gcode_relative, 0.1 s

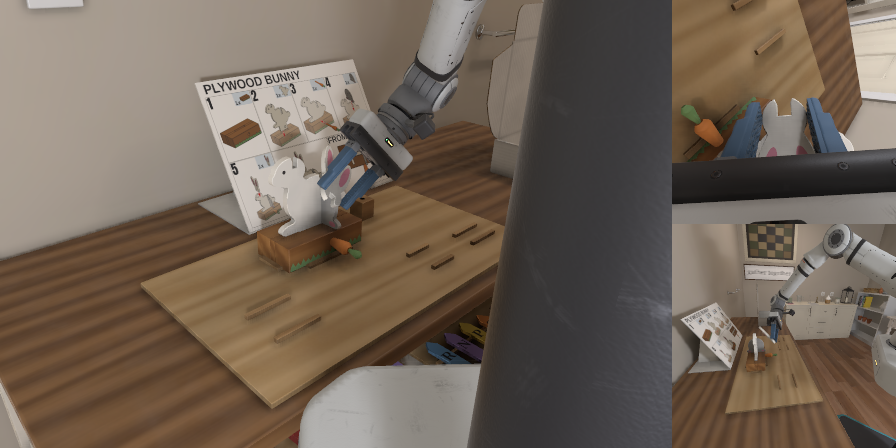R 598 171 155, -35 66 -66, -17 65 74, 41. Camera -153 210 473, 89 -4 -45, -4 -100 1

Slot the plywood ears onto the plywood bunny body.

G91 G1 X2.4 Y2.6 Z3.4 A1.5 B-2.6 C3.0 S30.8
